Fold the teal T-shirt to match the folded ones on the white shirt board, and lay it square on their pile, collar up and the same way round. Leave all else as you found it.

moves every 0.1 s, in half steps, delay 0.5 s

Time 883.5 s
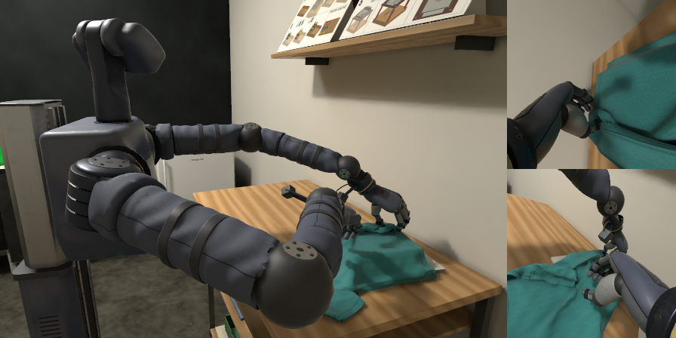C515 R550598443505593535563470571022t515528624i521566625m504566625r487565622l472568609e508555331 L600606472531592526423508563024t515473624i521433625m504434626r487433622l472431609e496545504

R505476469490502502500 L498488490494500499500
R506472470488504502500 L496478494492498499500t500500501e500480511
R506472470488504502500 L496472494491498500500
R507472473488504502500 L495468496493498501500
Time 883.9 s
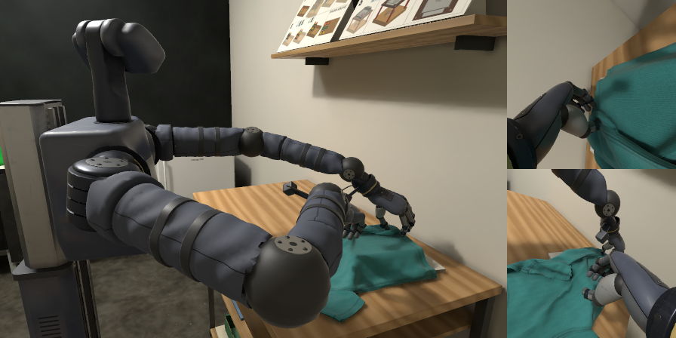C515 R550594436505595532564473572022t515528624i521566625m504566625r487565622l472568609e506552327 L601606467531592522424510564024t515473624i521433625m504434626r487433622l472431609e497547500

R508472477490504502500 L493468497493498501500
R507474483493504501500 L491468500493494501500
R505476489493504501500 L485470504494494504500
R506478492493504501500 L478468510493492506500
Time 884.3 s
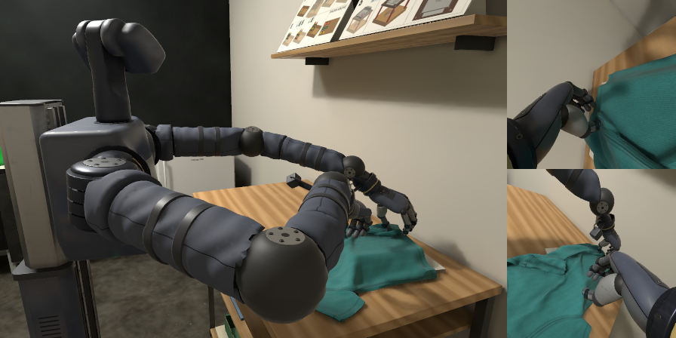C515 R552589429505597524566479572022t515528624i521566625m504566625r487565622l472568609e504547324 L601602465531594517423514562025t515473625i521433625m504434626r487433622l472431609e496544502

R508478492495504502500 L472468514493492506500
R508480492495504502500e500480500 L465468520493492506500
R505480493496504500500 L460468522493492506500e476456544
R505480493496504500500 L455468524493492506500e473456547
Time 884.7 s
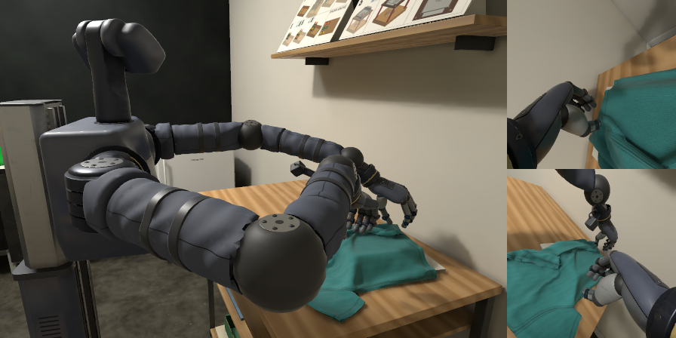C515 R553584425504598519568483571022t515528624i521566625m504566625r487565622l472568609e504544324 L599596464529595514421516559024t515473625i521433625m504434626r487433622l472431609e495539506

R504480495495504502500 L450468524493494506500e471456546
R506482496495504502500 L449470526493494506500e467460547
R506484496495504502500 L449470526493492506500e465466546
R503484497 L449474526495492507500
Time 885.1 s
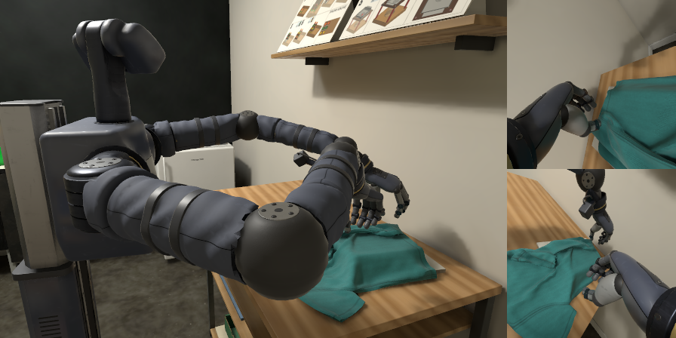C515 R555579423503599515570487570022t515528624i521566625m504566625r487565622l472568609e504540324 L593590468525596511417515554024t515473625i521433625m504434626r487433622l472431609e491531514

R503484499497502501500 L452474525496494505500
R501488498496504500500 L454476521496494505500
R500488500496504500500 L456478520495492507500
R500490500495504502500 L458482521497492507500
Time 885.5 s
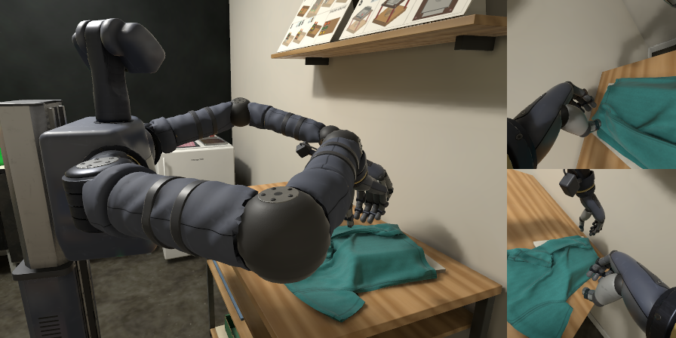C515 R556575421503599511572491568022t515528624i521566625m504566625r487565622l472568609e505537326 L582583473521597507414515549024t515473625i521433625m504434626r487433622l472431609e484522525

R502490501 L459484519498492506500
R502492501497502501500 L460484517498492506500e469478521
R499490502497502501500 L460484517498492506500e470478520
R497492501497504501500 L462484518498494506500
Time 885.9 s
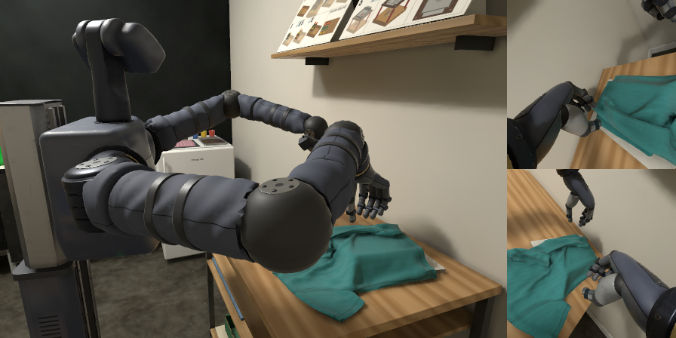C515 R556573421502600508574493567022t515528624i521566625m504566625r487565622l472568609e506535327 L572578478518598504411514543024t515473625i521433625m504434626r487433622l472431609e477517533

R500492500 L462486518499494506500
R500494500497502501500 L462488516499494506500
R500492500496502500500 L463488515498494506500
R500494500 L465488515498494506500
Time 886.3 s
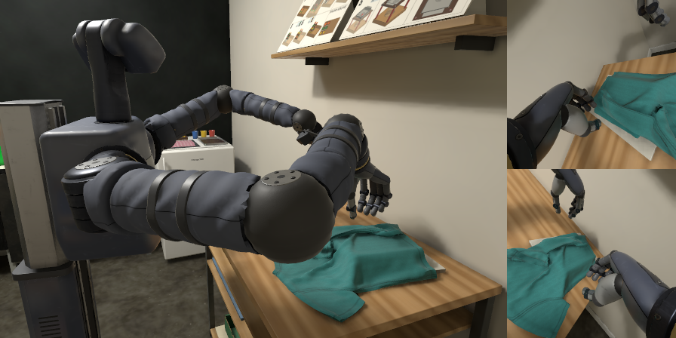C515 R556571421501600506576496565022t515528624i521566625m504566625r487565622l472568609e507534328 L563574482514599503408511537024t515473625i521433625m504434626r487433622l472431609e470513538

R500496500498502499500 L465488515498494506500
R500496500497502501500 L468492514498494504500
R499496502497502501500 L468492512500494504500
L471492511500496504500e476490511
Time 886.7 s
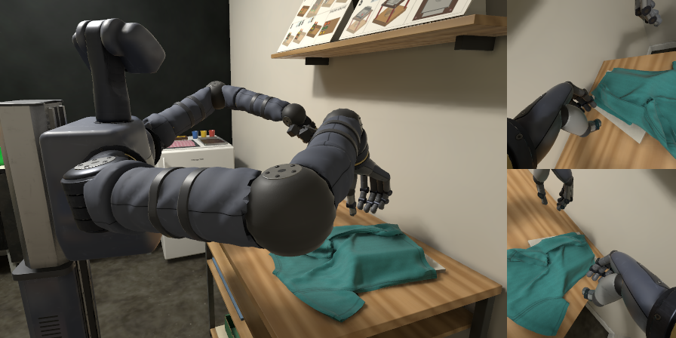C515 R556569421500600504577497564022t515528624i521566625m504566625r487565622l472568609e507532330 L554571486510599503406508533024t515473625i521433625m504434626r487433622l472431609e464511543

R500498500498502499500 L473492512498496504500e476490509
R501496498497502501500 L474494510498496504500
L476496509498496504500
R500498500500502500500 L486498507
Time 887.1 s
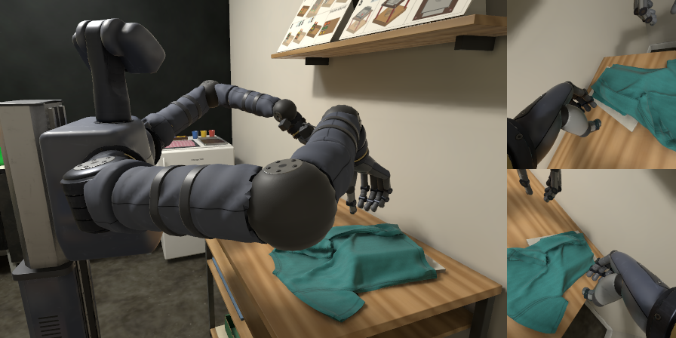C515 R556568421500600501578499563022t515528624i521566625m504566625r487565622l472568609e508531331 L546569489506600502404506528024t515473625i521433625m504434626r487433622l472431609e458510546

hold
hold
hold
R494502504500498500500t500496500i500503500m500504500r500504500l500504500 L506502501
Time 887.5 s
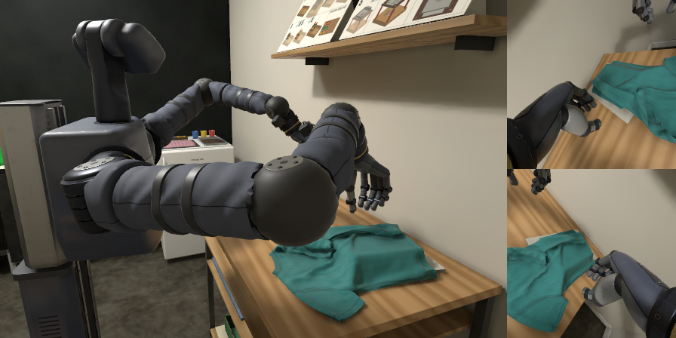C515 R556567421500600500579500562022t515528624i521566625m504566625r487565622l472568609e508531331 L541568491504600501403504525024t515473625i521433625m504434626r487433622l472431609e454509548

R485506509 L512504503501502498500
R481508514500496500500 L515504505502504496500
R478510515502494501500 L516506503502506496500
R478510516i500501500 L518506503501506498500
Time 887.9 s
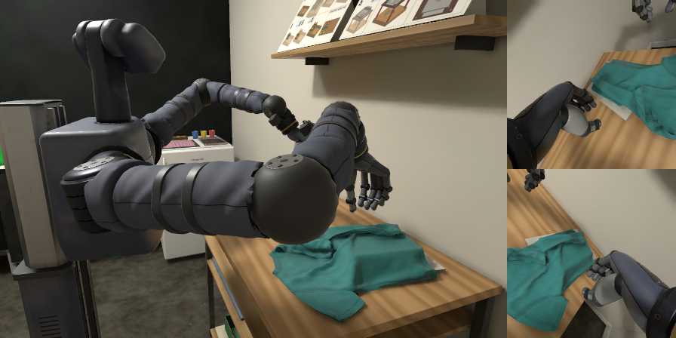C515 R556567421500600500579500561022t515528624i521566625m504566625r487565622l472568609e508531331 L540567492503600501403503525024t515473625i521433625m504434626r487433622l472431609e453509549

R478510516502496501500 L520506504501506498500
R475512517500494500500 L521508502502506496500
R474514519500494500500 L523508503502506496500
R472514520502494501500 L525508502502506496500
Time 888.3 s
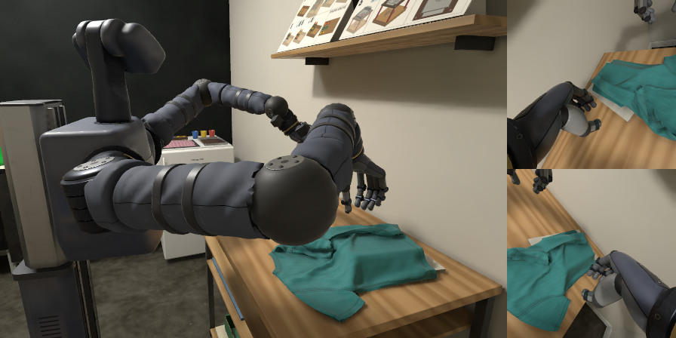C515 R553569423500600500578500563029t515525624i521569625m504569625r487569622l472571609e508532331 L543568493505600501404504527024t515473625i521433625m504434626r487433622l472431609e455510548

R472514520502494501500 L525510502502508496500
R471516522502494501500 L527510503502508494500
R472518525500494500500 L528510501502508494500
R471518527500492500500 L528512501502508496500e517506492
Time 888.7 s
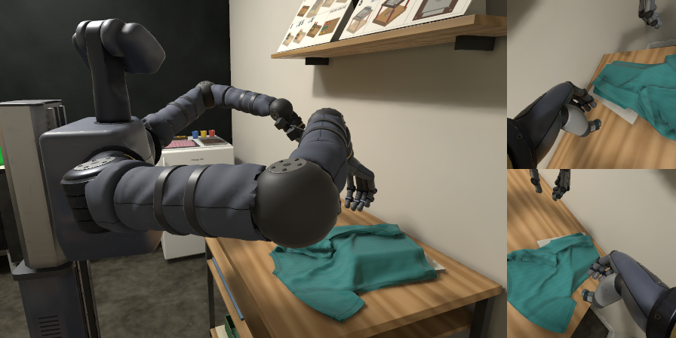C515 R548571427500600501575499566030t515524624i521569625m504569625r487569622l472571609e509533332 L547570493507600502405506531024t515473625i521433625m504434626r487433622l472431609e457512548

R471518527502492501500 L528512501500508496500
R471518527502492501500 L530512500502508494500
R471520527502494501500 L529514497502508494500
R472522529503494499500 L529514497503508497500
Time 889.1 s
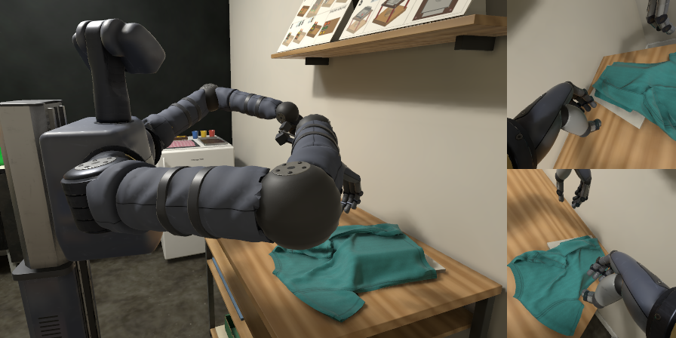C515 R542574431499600502572499569030t515524624i521569625m504569625r487569622l472571609e510534334 L553572494510599503407508536024t515473625i521433625m504434626r487433622l472431609e461515546

R474522530503492499500e509504519 L529514497503508497500
R475522528502492501500 L533512495504506495500
R473522527502494501500 L531514494503506497500
R475522528502494501500 L529514493505506498500
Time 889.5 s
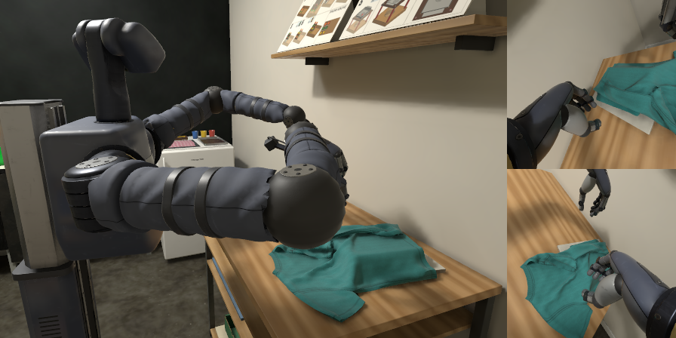C515 R536578437499600503568499573030t515524624i521569625m504569625r487569622l472571609e512536338 L559575494513599504410510542024t515473625i521433625m504434626r487433622l472431609e465517545

R476522531502494501500 L529516493505506498500
R478522530503494499500 L528514490504508495500
R478522530503494499500 L527514492503508497500
R479522528502494501500 L526514491503506497500
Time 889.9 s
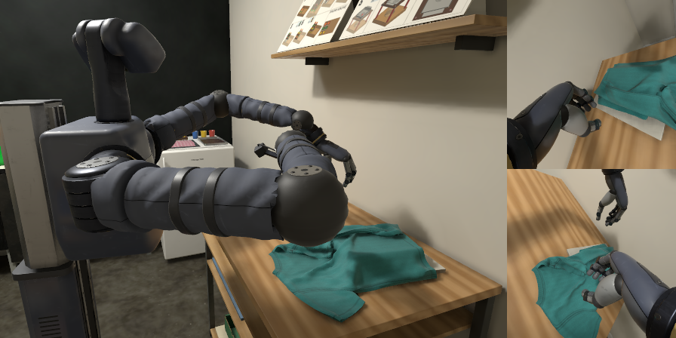C515 R530583443499600504564497576030t515524624i521569625m504569625r487569622l472571609e514537342 L566578493516599505413511547024t515473625i521433625m504434626r487433622l472431609e470520541

R482522527502494501500 L526514491505504498500
R483522525503494499500 L524512491505504498500e520508478
R483520525503494499500 L522512490503506497500e520506478
R483518523502496501500 L522512490503506497500
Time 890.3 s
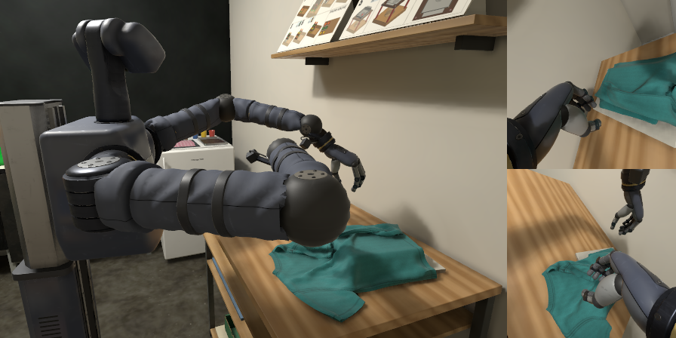C515 R525588450499600506561496579030t515524624i521569625m504569625r487569622l472571609e516540347 L573581491518598508415511552024t515473625i521433625m504434626r487433622l472431609e475524538

R488518523502496501500 L520510489503504497500
R489516521 L519510491503504497500
R489514519500496500500e505502519 L517508492
R490514518500496500500 L514508493501504498500
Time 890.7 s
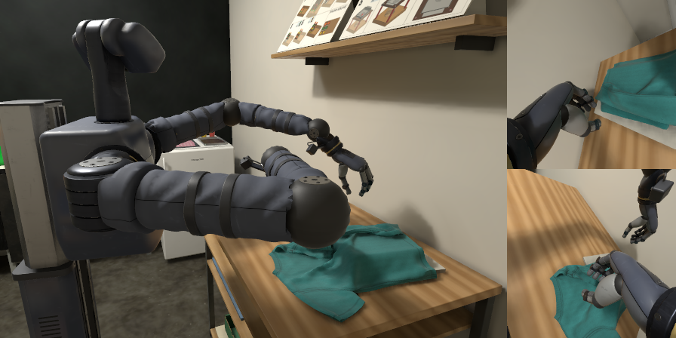C515 R521593456499600507557495582030t515524624i521569625m504569625r487569622l472571609e518544352 L578584490519598510418510556024t515473625i521433625m504434626r487433622l472431609e480526533

R491512516503496499500 L512508492
R494508508 L509504495501502498500
hold
hold
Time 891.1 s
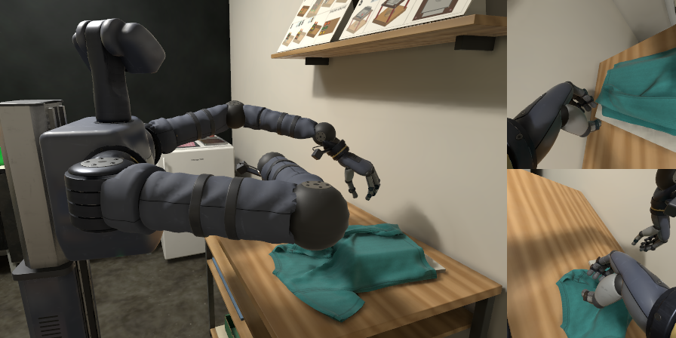C515 R518596461498600508555495583030t515524624i521569625m504569625r487569622l472571609e519546357 L582586488521597512420510559024t515473625i521433625m504434626r487433622l472431609e483529529

hold
L499500502
hold
hold
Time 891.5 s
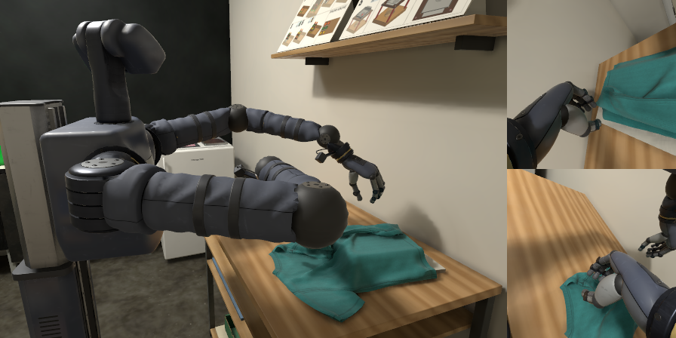C515 R517599463498600509553494585030t515524624i521569625m504569625r487569622l472571609e519547358 L585587486522597512421511560024t515473625i521433625m504434626r487433622l472431609e484530528

L499500502
hold
hold
hold
R503504503498502499500t500504500i500496500m500495500r500494500l500495500 L506504496502500501500t500493500i500505500m500506500r500506500l500505500
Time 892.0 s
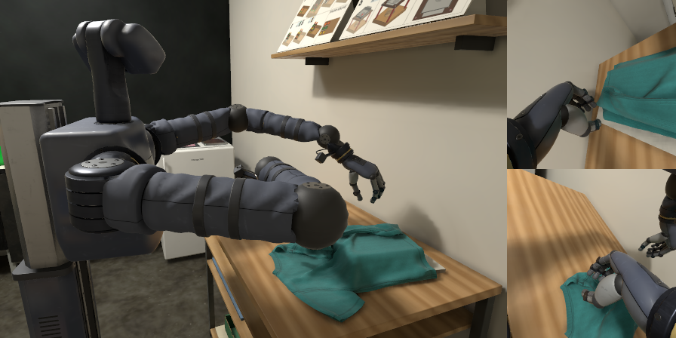C515 R517599463498600509553494585030t515524624i521569625m504569625r487569622l472571609e519547358 L585587486522597512421511560024t515473625i521433625m504434626r487433622l472431609e484530528

R506508507497504501500 L512508492
R509512508497506501500t500504500i500496500m500495500r500494500l501495500 L518510488502500501500t500493500i500506500m500506500r500506500l500505500
R510512507498506499500t500504500i500496500m500495500r500494500l501495500 L521512487503498499500t500494500i500506500m500506500r500506500l500505500
R512514507496508498500i500496500m500495500r500494500l500495500 L522512485503498499500i500506500l500505500
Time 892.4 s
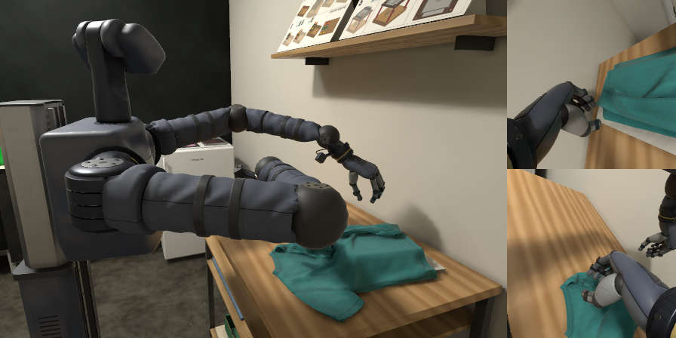C515 R517599463498600509553494585030t515524624i521569625m504569625r487569622l472571609e519547358 L585587487522597512421511560024t515473625i521433625m504434626r487433622l472431609e484531528

R511516509496508498500t500503500i500496500m500495500r500494500l500495500 L522514485504500500500t500494498i500503499m500502499l500504500
R510518511496508500500t500504500i500496500m500495500l500495500 L522516485504500500500t500499499i500502499m500501499
R511520509496508500500t500504500i500496500m500496500 L523518488i500501500
R511520509496508498500t500504500i500495500 L520518489503498499500
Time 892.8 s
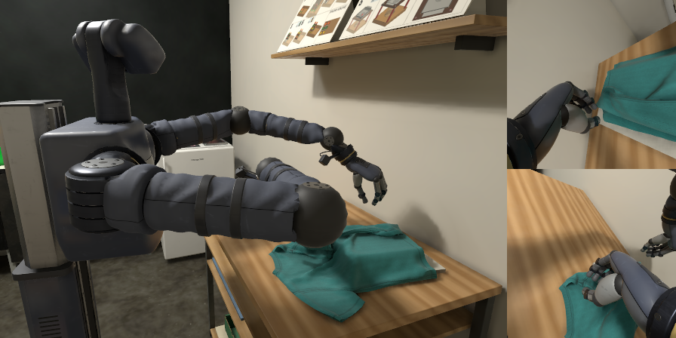C515 R519601465498600507556495583020t515529624i521565625m504563625r487562622l473565609e520548361 L588589485522597513421510560010t515465625i521440626m504441626r487440622l472437609e487533524

R510522507496510498500t500504500 L518520488504498500500
R507522505496510498500t500504499i500498499m500498499 L514520489504500500500
R505522504494508498500t501514495i500493497m500496498 L510520491504500500500
R505522504496506500500t500504499i500498500m500499500 L509518495
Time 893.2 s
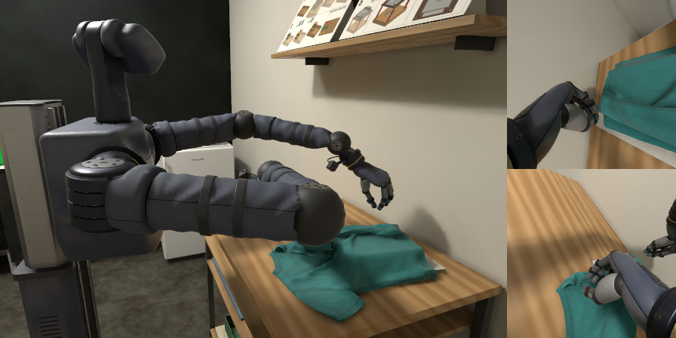C515 R521605467499600504561498579010t515533624i521560625m504557625r487556622l472559609e520550365 L593593482522596516420508560003t515462624i521444625m504443625r487443622l472441609e491536517

R502522505t501510497i500495499m500498499 L508520497
R503524503t501509497i500494498m500498499e499508502 L506522496
R502522501t500495502i500502501m500502501 L504520495
R502520501 L503518497
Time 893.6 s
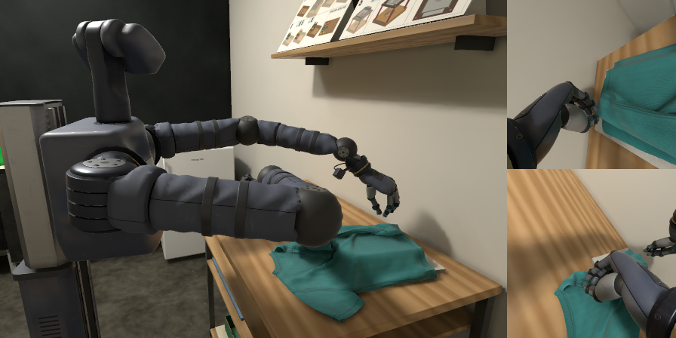C515 R523609468500600501566500575000t515540623i521555624m504555624r487556622l472558609e520552369 L596597480522596519420506560003t515462624i521444625m504444625r487443622l472441609e493539512

R502520501t500494502 L503518497
R502518501 L503516499
R500516500 L503516499
R499514502 L500514500
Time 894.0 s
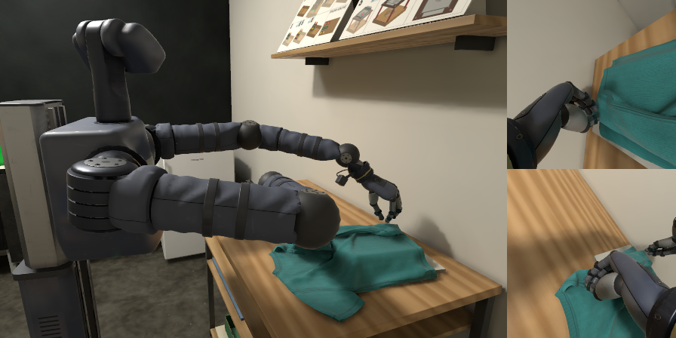C515 R524614468500600500567500574000t515544622i521554625m504553624r487556622l472558609e520554370 L598602479522596519420506560003t515462624i521444625m504444625r487443622l472441609e494543509

R499512502 L500510500
R500508500
hold
hold
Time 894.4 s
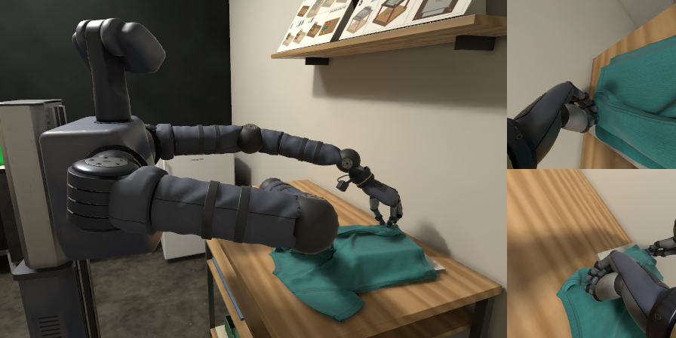C515 R524618468500600500567500574003t515538624i521556626m504556625r487556622l472558609e520557371 L598605479522596519420506560003t515462624i521444625m504444625r487443622l472441609e495545507

hold
hold
R496500500 L498500504
R493500501 L498500506
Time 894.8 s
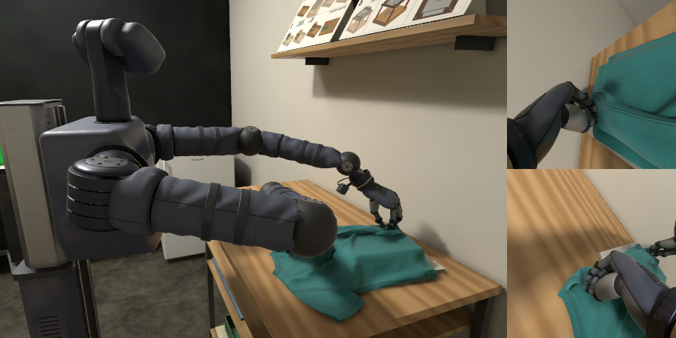C515 R524620469500600500567500574003t515538624i521556626m504556625r487556622l472558609e520558371 L598607479522596519420506560003t515462624i521444625m504444625r487443622l472441609e495546507

R490500502 L497500507
R488500502 L496500509
R488500502 L495500511
R486500503 L495500511
R486500503 L497500512
R486500503 L496498514e495492511
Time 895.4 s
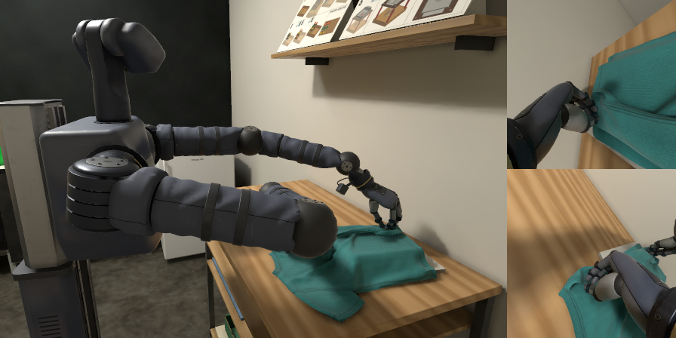C515 R523620469500600500567500574003t515538624i521556626m504556625r487556622l472558609e520558371 L598607480522596519420506560003t515462624i521444625m504444625r487443622l472441609e495546508

R486500503 L494500513e498490510
R484498502 L495500511
R484500502 L495500511
R486500503e501498503 L494500513
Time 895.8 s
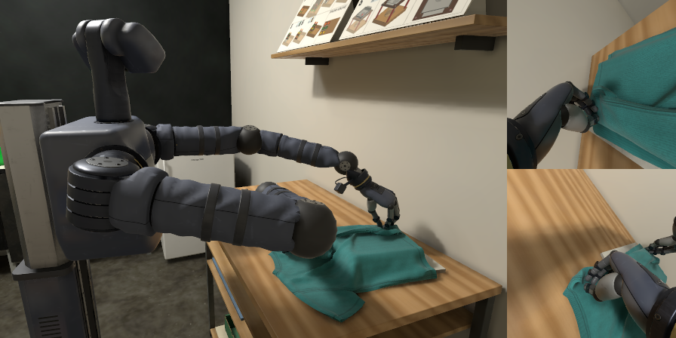C515 R520620469500600500567500574003t515538624i521556626m504556625r487556622l472558609e519559372 L597607482522596519420506560003t515462624i521444625m504444625r487443622l472441609e494546510

R488500502e500498504 L495500511
R488500502e500498504 L496500509
R490500502 L497500507
R493500501 L497500507
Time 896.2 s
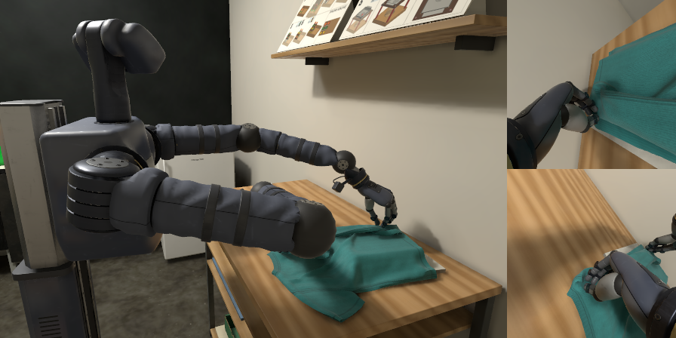C515 R518620470500600500567500574003t515538624i521556626m504556625r487556622l472558609e519559373 L596607484522596519420506560003t515462624i521444625m504444625r487443622l472441609e493545513

R496500500
hold
hold
hold
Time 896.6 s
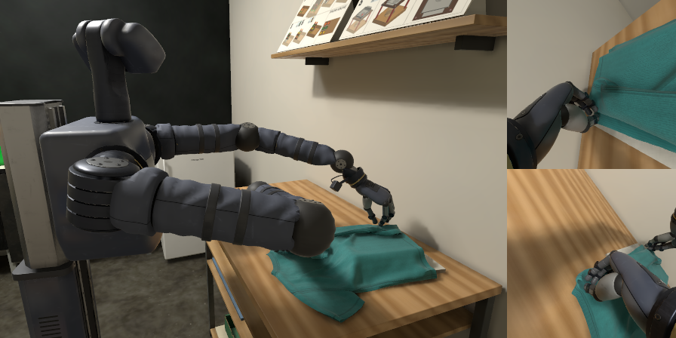C515 R515620470500600500567500574003t515538624i521556626m504556625r487556622l472558609e519559374 L595607487522596519420506560003t515462624i521444625m504444625r487443622l472441609e492544515

Ri500500499 L500500500
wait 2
R500494500t500491500i501509500m500509500r500509500l500508500 L500494500t500509500i500490500m500491500r500491500l500491500
R500488500t500487500i500513500m500513500r500508499l501509500 L500490500t500510500i500489500m500490500
R500482500t500489500i500511501m500511500r500509499l500509500 L497484501r500491500l500492500
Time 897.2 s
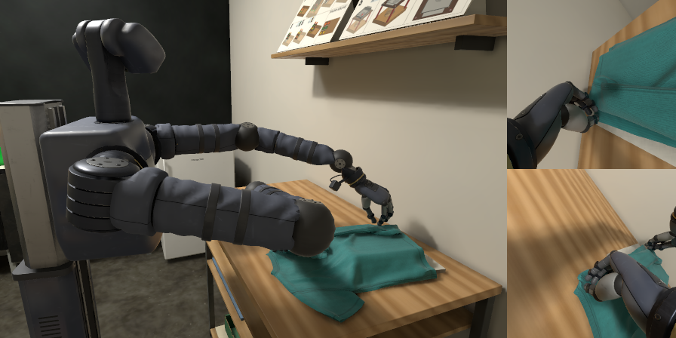C515 R514620470500600500567500574003t515538624i521556625m504556625r487556622l472558609e519559374 L595607488522596519420506560003t515462624i521444625m504444625r487443622l472441609e492544515

R499478497r500507500l500506500 L497482501
R499476497 L499480502
R501474498 L500482500
R501476498l500501500 L498482499
R501478498 L497482501
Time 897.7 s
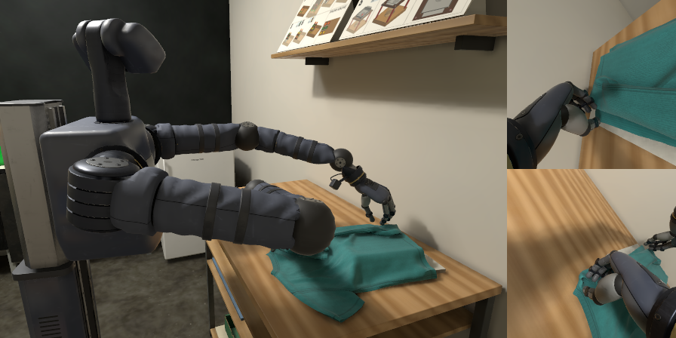C515 R514618470500600500567500574025t515527624i521567625m504567625r487564621l473567609e520558374 L595605488522596519420506560021t515471624i521435625m504435625r487435622l472433609e492543515

R501480498 L497484501
R500484500 L500488500
R500492500 L500492500
hold
